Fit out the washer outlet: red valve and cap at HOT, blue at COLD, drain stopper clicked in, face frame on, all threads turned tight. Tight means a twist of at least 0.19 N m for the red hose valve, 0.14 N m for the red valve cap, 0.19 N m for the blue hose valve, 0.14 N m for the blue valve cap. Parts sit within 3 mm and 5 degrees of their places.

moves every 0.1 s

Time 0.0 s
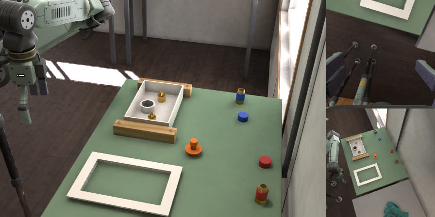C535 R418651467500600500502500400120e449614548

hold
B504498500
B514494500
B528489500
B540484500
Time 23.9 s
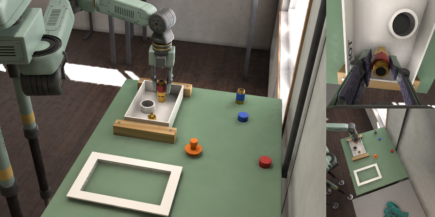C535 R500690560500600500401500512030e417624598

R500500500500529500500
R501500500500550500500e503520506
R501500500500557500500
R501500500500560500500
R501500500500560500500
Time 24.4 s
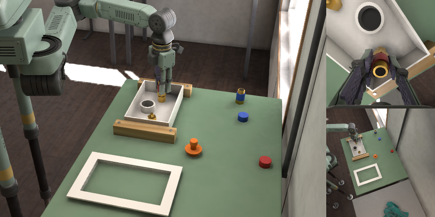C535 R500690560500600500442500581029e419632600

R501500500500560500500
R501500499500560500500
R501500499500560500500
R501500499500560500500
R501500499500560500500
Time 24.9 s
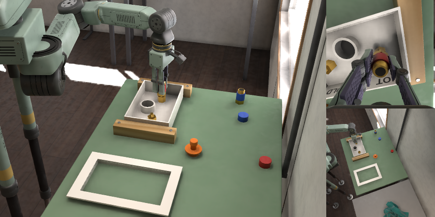C535 R500690561500600500548500587029e420641602

R501500499500560500500e501504501
R501500499499560500500e500498500
R501500499499560500500
R500500498500559500500e501501500
R500500498500559500500e500495499
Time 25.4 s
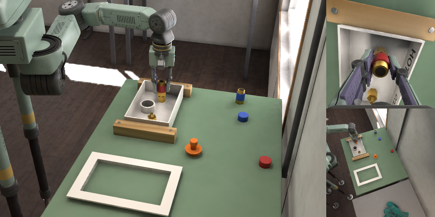C535 R500690561500600501599500484029e421642602

R500500499499559500500
R500500499499561500500e502506500
R500500499500560500500e500495499
R500500499500559500500
R500500499500558500500
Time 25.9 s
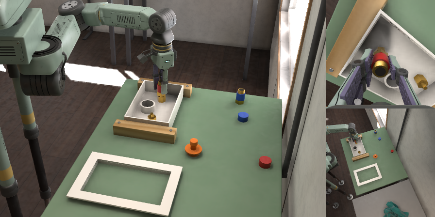C535 R500690560500600500528500404029e421643602

R500500499500560500500
R500500499500555500500
R500500499500533500500
R500500500500512500500
hold
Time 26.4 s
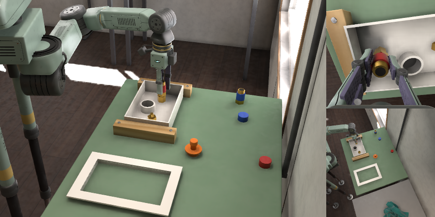C535 R500690560500600500464500407029e422648603

hold
R500500500500495500511
R500500500500487500500
R500500500500469500500
R500500500500451500500
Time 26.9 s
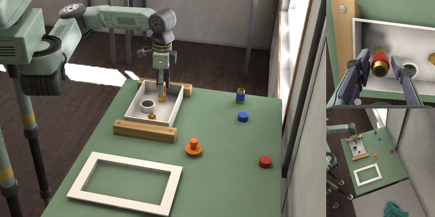C535 R500690560500600500497500400040e422646602

R500500500500442500500e497483498
R500500500500440500500
R500500500500440500500
R500500500500441500500
R500500500500441500500
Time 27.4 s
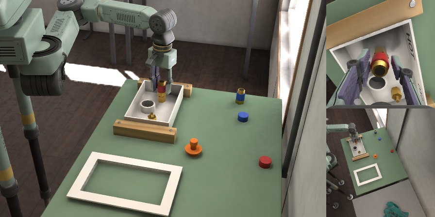C535 R500691560500600500589500455040e420638601

R500500500500440500500
R499500500500442500500
R500500500500442499500
R500500500500442499500
R500500500499441500500
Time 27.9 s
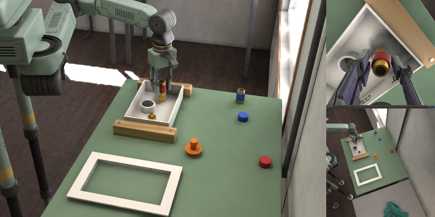C535 R500691560500600500580500560040e418628599

R500499500500441500500e498486496
R500499500500440500500e499496499
R500500500500440500500e499496499
R500501501500442500500e500502501
R500500500500442500500e499501501
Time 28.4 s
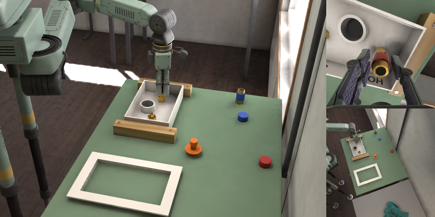C535 R500691560500600500480500598040e418625598

R500500500500441500500e499505502
R500500500500441500500
R500500500500442500500e500503501
R500500500500441500500e500501500
R500500500500447500460e500498499
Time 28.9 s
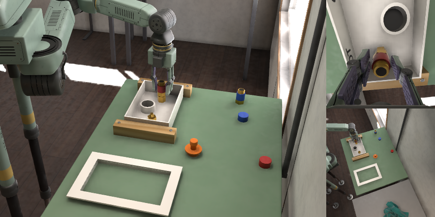C535 R500691560500600500403500525040e418625598

R500500500500471500500
R500500499500501500500
R500500500500529500500e502513504
R501500500500550500500
R501500500500558500500
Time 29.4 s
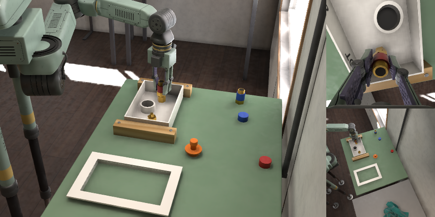C535 R500691560500600500419500558030e418629600

R501500500500560500500
R501500500500560500500
R501500500500561500500
R501500499500560500500
R501500499500560500500
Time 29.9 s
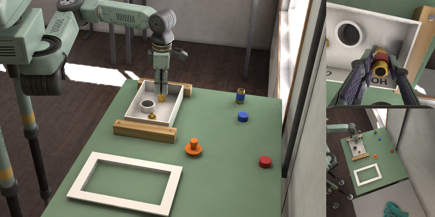C535 R500691561500600500516500599029e420638602

R501500499500560500500
R501500499500560500500
R501500499500559500500e502502500
R501500499499560500500e500499500
R501500499499559500500
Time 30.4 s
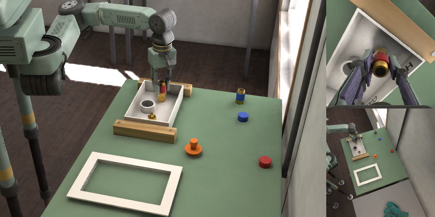C535 R500691561500600500596500528029e421642602

R500500499500560500500e499498500
R500500498500560500500e500494499
R500500498500559500500
R500500499500558500500e501502500
R500500499500559500500e500495499
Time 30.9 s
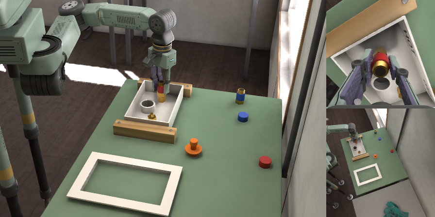C535 R500691561500600500567500426029e421643602

R500500499500559500500
R500500499500560501500
R500500499500559501500
R500500499500555500500
R500500499500535500500
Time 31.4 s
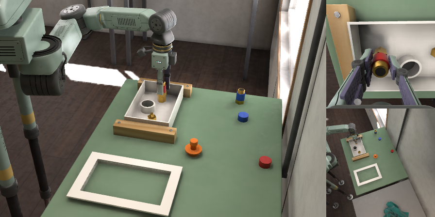C535 R500691560500600500469500405029e422647602

hold
R500500500500502500500
hold
hold
R500500500500495500511
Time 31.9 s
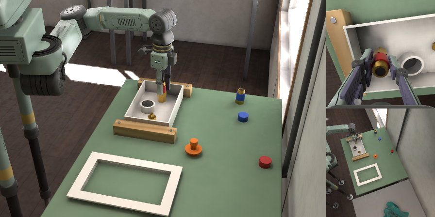C535 R500691560500600500465500406029e422648603

R500500500500487500500
R500500500500468500500
R500500500500451500500
R500500500500442500500
R500500500500441500500
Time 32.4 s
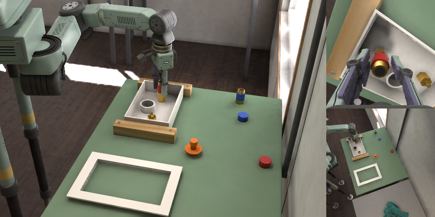C535 R500691560500600500541500409040e421644602

R500500500500442500500
R500500500500441500500e497481497
R500500500500441500500
R499500500500442500500
R500500501500441500500
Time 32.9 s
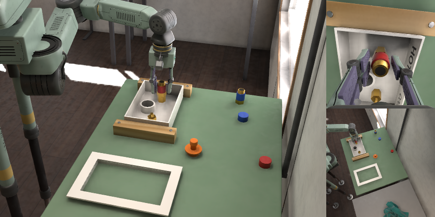C535 R500691560499600500599501486040e420634601

R500499500500440499500
R500500500500441499500
R500500500500442500500
R500500500500441500500
R500500500500441500500e499497499
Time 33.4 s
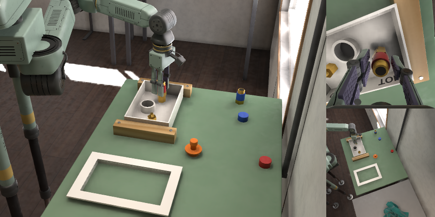C535 R500691560500600500545500589040e418624598

R500500500500442500500
R500500500500442500500e500503501
R500499500500441500500e499502501
R500500500500442499500e499503501
R500500500500442500500e500500500
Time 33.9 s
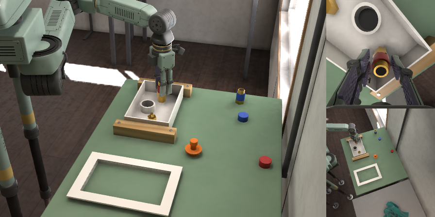C535 R500691560500600500449500586040e418625598

R500500500500441500500e500497499
R500500500500441500500e500501500
R500500500500445500460
R500500500500472500500
R500500500500501500500
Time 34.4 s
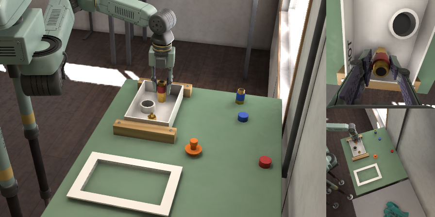C535 R500691560500600500401500512030e418623598

R500500500500529500500e501514505
R501500500500550500500
R501500500500558500500
R501500500500560500500
R501500500500559500500
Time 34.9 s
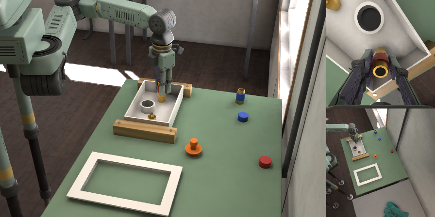C535 R500691560500600500442500582029e419632600

R501500500500560500500
R501500499500560500500
R501500499499559500500
R501500499499559500500
R501500499500560500500
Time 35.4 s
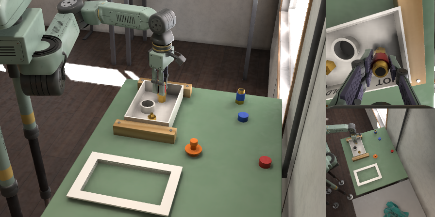C535 R500691561500600500558500581029e420640602

R501500499499560500500
R501500499499559500500e501501500
R501500499499559500500
R500500498500559500500
R500500498500560500500e499498500
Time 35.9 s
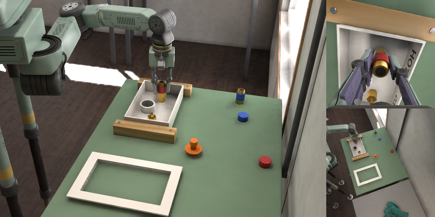C535 R500691561500600501599500483029e421644602

R500500499499560501500e499491499
R500500499500559501500
R500500499500559500500e502504500
R500500499500559500500e500495499
R500500499500559501500
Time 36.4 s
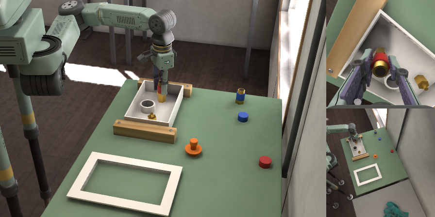C535 R500691560500600500528500404029e421643602

R500500499500559500500
R500500499500555500500
R500500499500536500500
hold
R500500500
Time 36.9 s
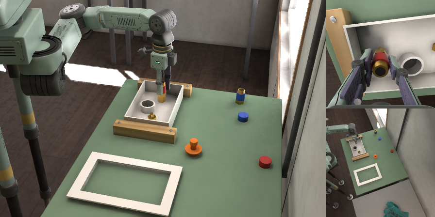C535 R500691560500600500465500406029e422647602

hold
R500500500500501500514
hold
hold
hold
hold
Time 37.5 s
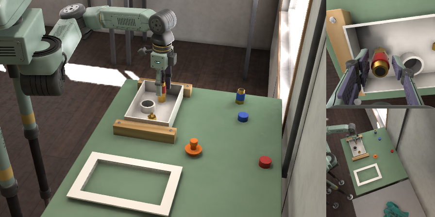C535 R500691560500600500465500406043e422647602

hold
R500492500500498500500
R501482499500495500500
R503472496500489500500
R507467492500484500510
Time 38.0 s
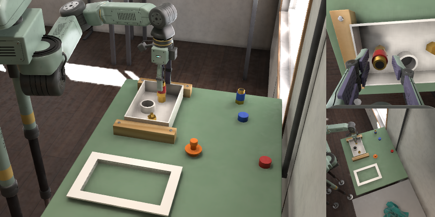C535 R500684560500600500473500404043e423642602

R517476481500480500500
R528489470500477500500e537476488
R536498461500476500500
R541500456500475500500
R542500454500475500500
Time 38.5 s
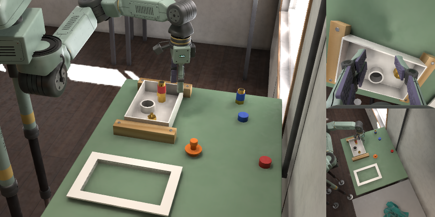C535 R514677545500600500511500401053e444630594

R544500452500474499500
R544500453500474499500
R543500453500475499500
R544500453500475499500
R544501452500474499500
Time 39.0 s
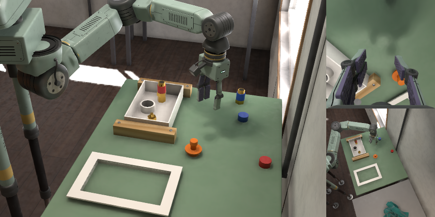C535 R540677517499600501560501420053e472624574

R544504452500474499500
R544509453500474499500
R544519454500475498500
R543528454500476498500
R540533458500479499500
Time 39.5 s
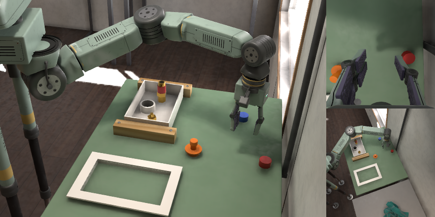C535 R564684490499600500591501458053e493629545

R536534463500482499500
R526527472500487499500
R516518483500493498500
R508508494500497498500
R503503499
